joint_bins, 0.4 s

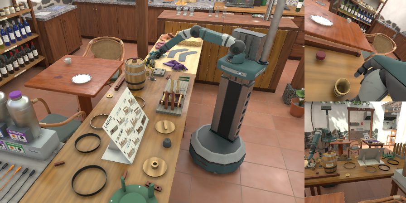R joints 74 72 60 9 22, 288 -716 83, 23 0 -97, -2 -100 0, 42, tips 15 8 124, 15 86 125, 6 44 74. Torso joints 758. Base. Camera 1660 680 1049, -58 -58 -57, -71 71 0

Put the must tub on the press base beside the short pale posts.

129 140 110 133 134 112 128 128 128 128 128 128 128 128 128 128 128 128 128
